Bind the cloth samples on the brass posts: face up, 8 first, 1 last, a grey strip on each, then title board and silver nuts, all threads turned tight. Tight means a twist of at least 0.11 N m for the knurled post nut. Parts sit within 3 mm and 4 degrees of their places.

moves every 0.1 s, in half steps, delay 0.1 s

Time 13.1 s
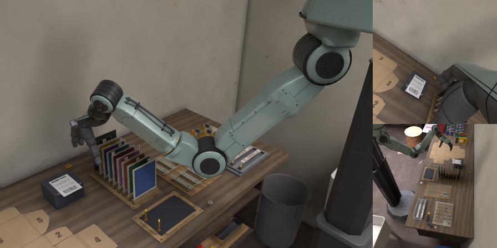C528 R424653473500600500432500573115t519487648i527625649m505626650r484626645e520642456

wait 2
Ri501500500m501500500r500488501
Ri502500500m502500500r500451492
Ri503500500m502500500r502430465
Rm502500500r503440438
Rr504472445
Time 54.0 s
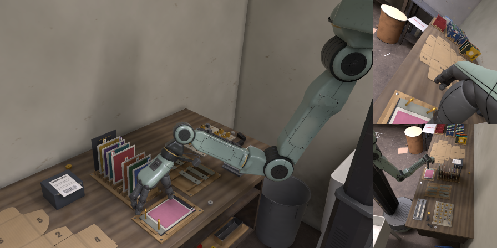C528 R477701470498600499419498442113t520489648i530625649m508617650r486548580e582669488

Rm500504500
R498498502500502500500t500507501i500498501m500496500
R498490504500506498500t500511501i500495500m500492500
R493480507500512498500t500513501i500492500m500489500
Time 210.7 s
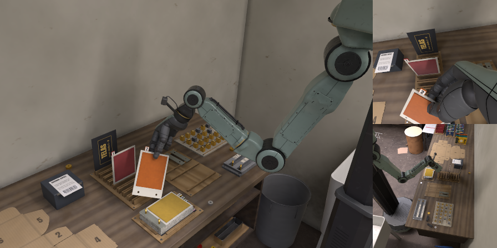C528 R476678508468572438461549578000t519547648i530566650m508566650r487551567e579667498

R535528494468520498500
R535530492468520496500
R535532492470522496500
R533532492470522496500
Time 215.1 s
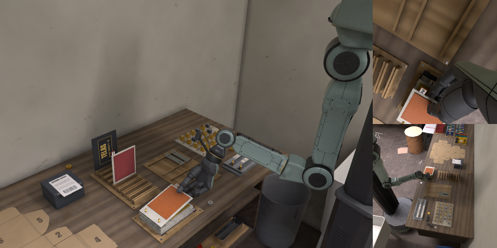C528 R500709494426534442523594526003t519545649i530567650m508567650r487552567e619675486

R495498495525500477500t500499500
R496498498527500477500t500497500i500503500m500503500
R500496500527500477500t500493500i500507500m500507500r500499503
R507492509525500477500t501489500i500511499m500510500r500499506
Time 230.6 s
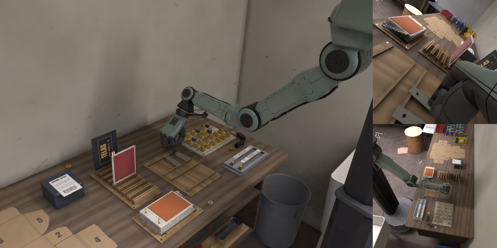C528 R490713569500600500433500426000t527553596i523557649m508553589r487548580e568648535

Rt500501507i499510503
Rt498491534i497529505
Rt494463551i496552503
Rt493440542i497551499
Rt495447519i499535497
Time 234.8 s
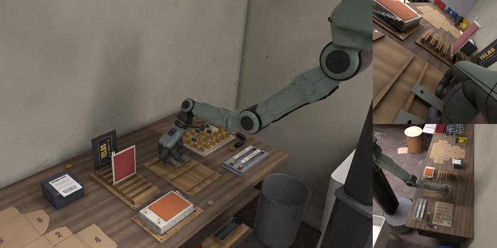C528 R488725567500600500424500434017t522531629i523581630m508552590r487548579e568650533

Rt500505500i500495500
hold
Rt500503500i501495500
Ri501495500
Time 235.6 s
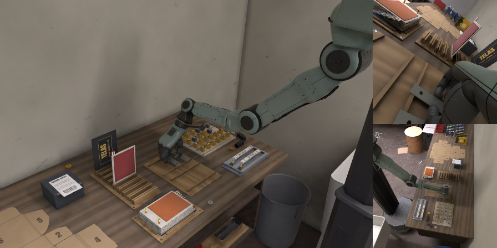C528 R487725567500600500424500434009t522535629i524573631m508552590r487548579e568649533

Rt500504498i500496498r500500496
R500498500t500504499m500500496
R500494500m500500496r500500497
R500488496m500500496r500501497
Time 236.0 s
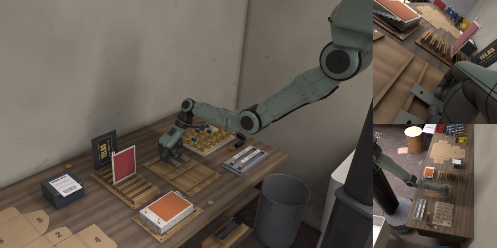C528 R487725567500600500424500434008t522536629i524573630m508552585r487548575e568649533

R499482492m500500497
R497480471500498498500
R497480445m500501498r500501498
R496482419502498498500
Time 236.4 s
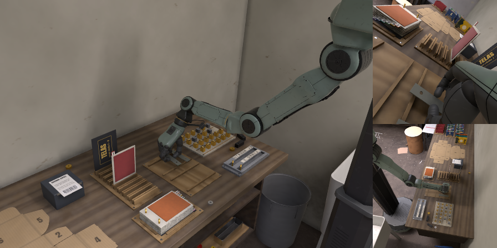C528 R487721563501600500425501434008t522536629i524573630m508552581r487549573e569652530

R494482403502496498500
R494484399500496498500
R494486399500496498500
R494486399500496500500
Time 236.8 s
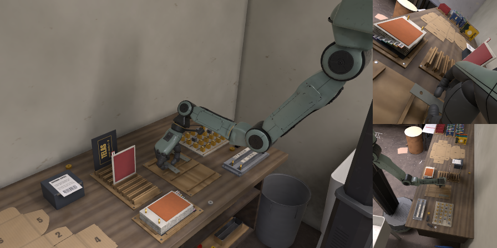C528 R486717542502600502427503432008t522536629i524573630m508553580r487550571e573660518

R494484397498496500500
R494486397498496500500
R494488399500496500500
R494492399498496500500
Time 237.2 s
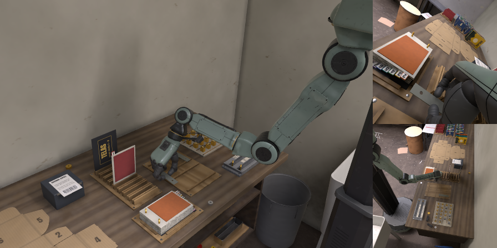C528 R484714522502600503428503430008t522536629i524573630m508553580r487550571e577665507

R494494397
R494494397498496502500
R494492399
R496492399498498502500
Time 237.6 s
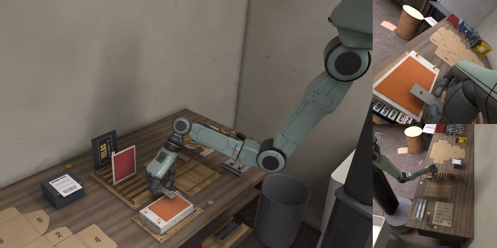C528 R482713499502600503430503428008t522536629i524573630m508553580r487550571e580667498

R496494401496496502500
R496494417
R497496441498498502500
R498498466
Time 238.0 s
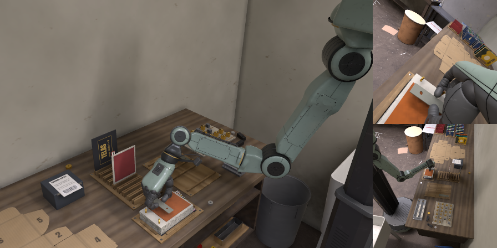C528 R481711477501600502432502427008t522536629i524573630m508553580r487550571e581668491

R499498488
hold
R500500502498500500500
R500500500
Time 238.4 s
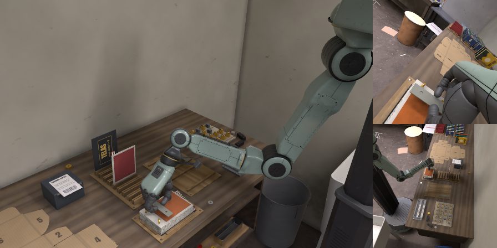C528 R481711474500600501432501427008t522536629i524573630m508553580r487550571e581668490

hold
R493500493504500497500
R482500480512500487500
R475502473514500486500
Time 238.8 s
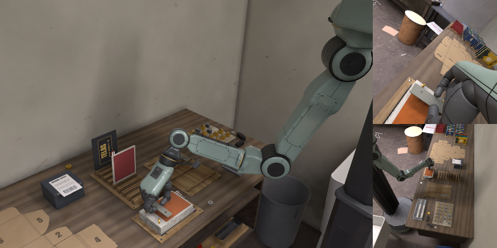C528 R480711473503600503432504427008t522536629i524573630m508553580r487550571e580668490

R477504475
R486506482502500498500
R493506491
R496508498
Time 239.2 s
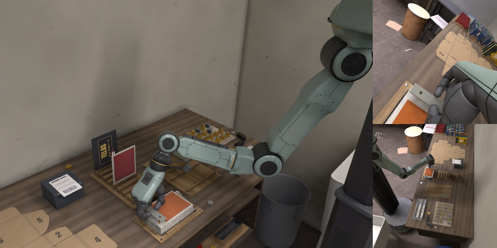C528 R476712468509599508433512427008t522536629i524573630m508553580r487550571e573665487

R498508498
R498508498
R498508500
R500506500
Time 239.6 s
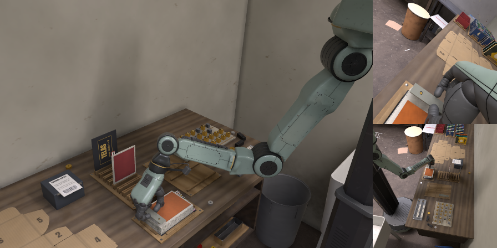C528 R475714468509599508433512427008t522536629i524573630m508553580r487550571e572665487

R502506500498500502500
R502508502495500505500
R500508502491500509500
R500506502491500509500
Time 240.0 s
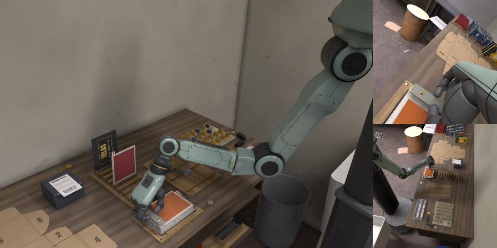C528 R475716468506600505432508427008t522536629i524573630m508553580r487550571e573665488

R502504500493500505500
R502504498496500503500
hold
R500502502498500502500
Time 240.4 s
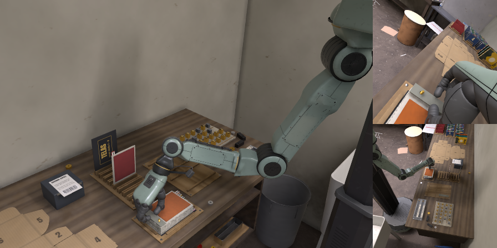C528 R475717467502600501432502426008t522536629i524573630m508553580r487550571e576666488

R500500502
hold
hold
Rt500502499i500498499
Rt501500500i500499500
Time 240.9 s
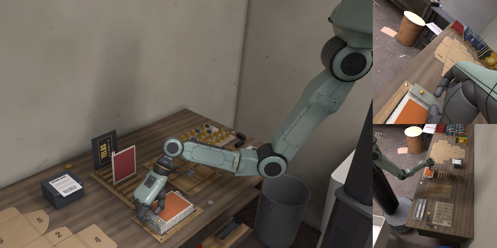C528 R475717468501600500432501426008t522536629i524573630m508553580r487550571e577667489

Rt500499500i500501500
hold
Rt500498500i500502500
Rt500497500i500505500m500500503r500499503
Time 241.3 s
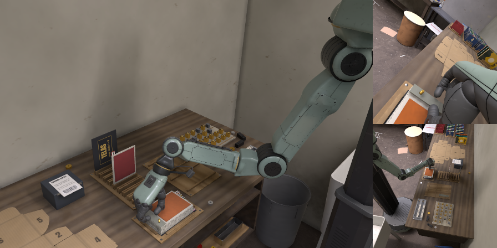C528 R475717468501600500432501426009t523535629i524574630m508553580r487550571e577667489

Rt500495500i499507500m500499506r500499505
Rt500497500m500500507r500499506
Rm500500506r500499505
hold
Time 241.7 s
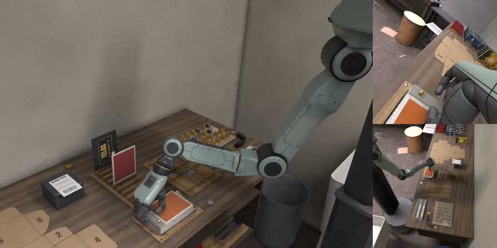C528 R475717467501600500432501426017t523531629i523581631m508552586r487549577e577667489

R500488500m500500502r500500502
R502466500
R503450504500508500500
R507444509500520500500r500500501
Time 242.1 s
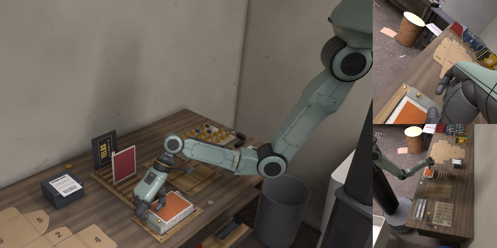C528 R475712468501600500432500427017t523531629i523581631m508552589r487548579e577667489

R511450511500526500500
R511460511500526498500
R507476507500518498500
R502488502500508500500
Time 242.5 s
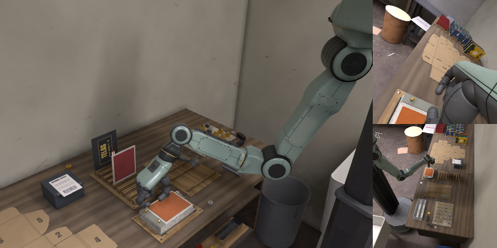C528 R477703470501600500421501439017t523531629i523581631m508552589r487548580e580668488

hold
hold
hold
Rt500498504i500505506m499500505
Rt500486515i501518517m499502524
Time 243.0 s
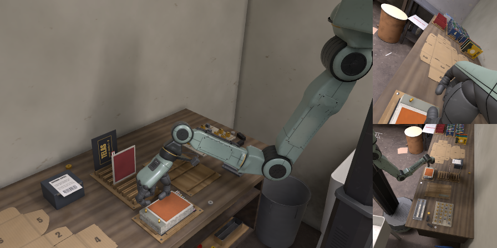C528 R477701470501600500418501442017t523531629i523581631m508552589r487548580e581668488

Rt501472519i504534518m498526549
Rt501466514i507536510m500564552
Rt497471504i506521503m501562534
Ri504507500m502547510
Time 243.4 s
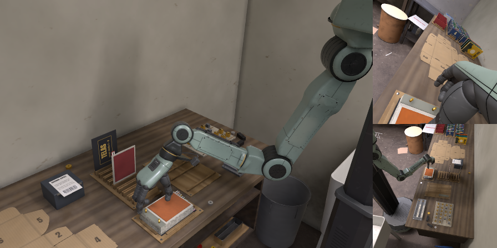C528 R477701470501600500418501442089t523499649i528620650m506593646r487548580e581668488

Rt497492499i502503500m501520501
hold
hold
R497498506500504498500t500506501i500499500m500498499
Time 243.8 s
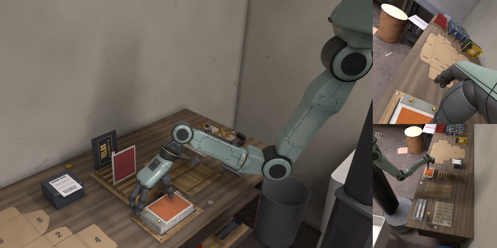C528 R477701470501600500418501442115t520487648i530624650m508625650r487548580e581668488

R493492511500508498500t500509501i500496500m500494499
R485486520500514498500t500511501i500494500m500491500
R480482528500520496500t500511500i501494499m500490500
R480480532500522496500t499511500i501494498m501490500
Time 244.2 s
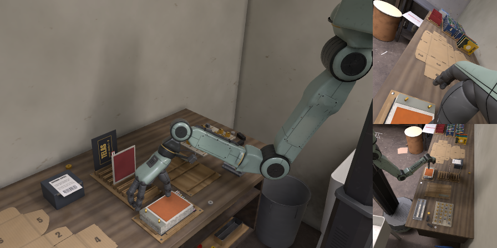C528 R475699473503600499414502449100t520498649i530616652m508618650r487548580e579668489

R480478532500522498500t499511500i500494499m501489500
R478478532500522498500t500511500i500492500m500489501
R478478532500524496500t500511500i500491500m500489500
R478478534500524498500t500510500i500489500m500489500
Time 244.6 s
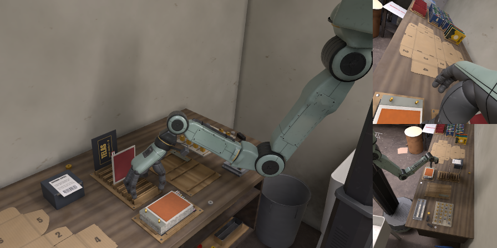C528 R471694480505600499407504465075t519511649i531607650m508604650r487548580e575666490

R478478534502522498500t500509500i500489500m500489500
R480480532500522498500t500508500i500489500m500489500
R480478532500524500500t500508500i500489500m500489500
R480478532500524500500t500509500i500489500m500489500
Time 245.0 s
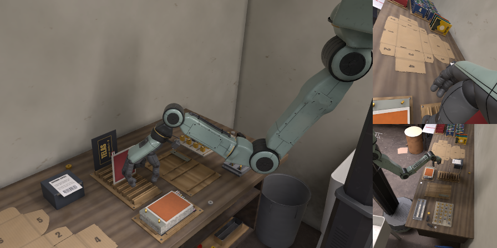C528 R467690487507600498402506479053t519521649i531595650m508592650r487548580e571664491

R478478532500522500500t500509500i500489500m500489500
R478478532500522500500t500510500i500489500m500489500
R480478534500524502500t500510500i500489500m500489500
R480478532500524502500t500511500i500489500m500495500
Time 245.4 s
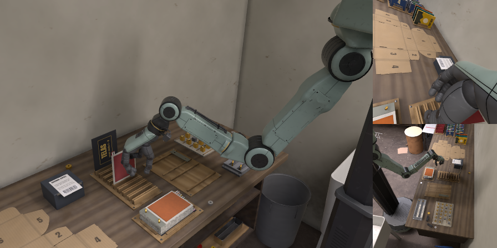C528 R462685495506600496400506499025t519533649i531579650m508576650r487548580e566661493

R480478532500522502500t500504500i500494500m500495500
R480480532500522502500t500504500i500495500
R480478532500524502500t500503499i500497499m500497499r500500499
R480478532500524504500t501511497i499494498m500494498r500500497
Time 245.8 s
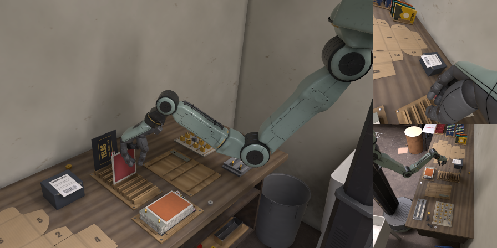C528 R458681501504600494401505515011t519540649i531571650m508570650r487548580e563659494

R480478532500522504500t500501500i500499500m500500499r499500500
R480478532500522504500i500501501m500501501r500500501
R480480534500524504500m500503501
R480482534500524504500i500501500
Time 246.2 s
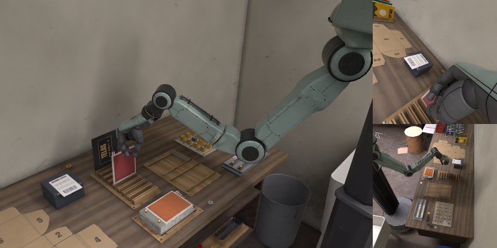C528 R453675509500600493406502534006t520544649i531569650m508569650r486548579e559657495

R478484534499524506500
R480492534499524506500
R480494536499526506500
R478496536499526508500
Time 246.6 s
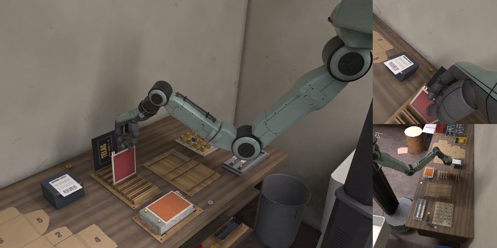C528 R448673517495600492414500551008t519543649i531569650m508569650r487548580e556654497

R478500534499524508500
R482506530501522506500
R487508523501516506500
R492512513500508504500
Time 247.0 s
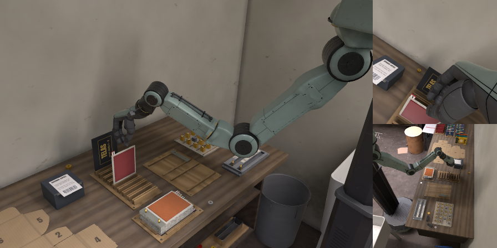C528 R443673524489599493425496565008t519543649i531569650m508570650r487548580e553652498

R497512506500504502500
hold
R500502498
hold
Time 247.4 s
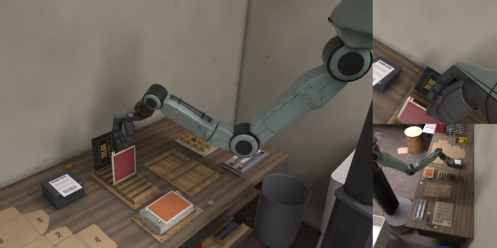C528 R442675525487599493427495568008t519543649i531569650m508570650r487548580e554652498

hold
R502518500
R502536500
R502542500
R502540500
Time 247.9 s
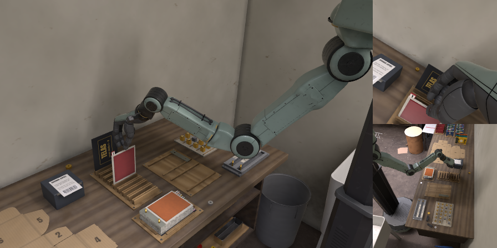C528 R442679525487599493426495568008t519543649i531569650m508570650r487548580e555653497

R500532500
R500522500
hold
hold
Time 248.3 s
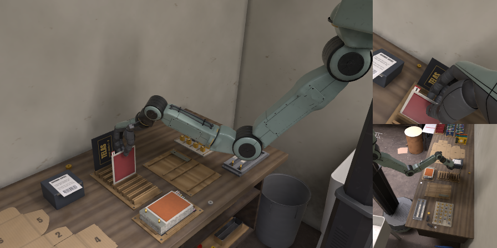C528 R442686525487599493426495568008t519543649i531569650m508570650r487548580e557655497

R500500500
hold
Rt500502500i500498500m500498500
Rt500506500i500495500m500495500
